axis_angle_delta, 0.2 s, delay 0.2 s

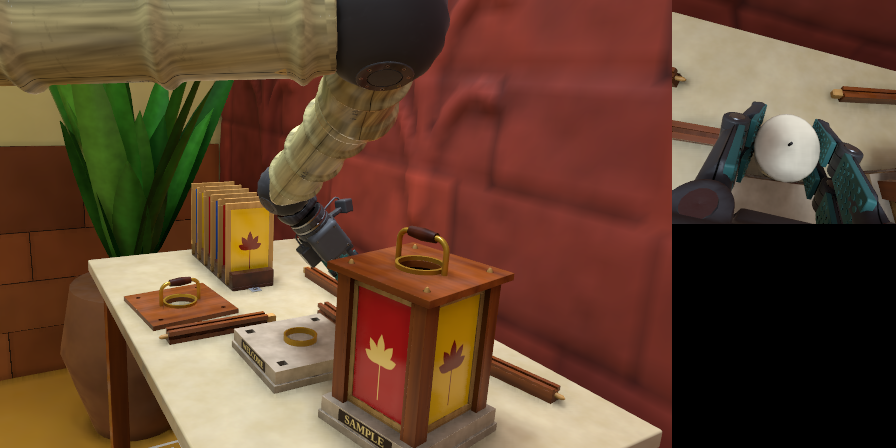R 782 -84 879, 64 -7 -76, -9 -100 1, 47. Base. Camera 223 -915 1233, 50 83 -24, 86 -51 5

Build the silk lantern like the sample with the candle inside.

position: -8.8 -0.7 1.0; rotation: -0.07 0.10 0.99 4.1; gripper: 3.7
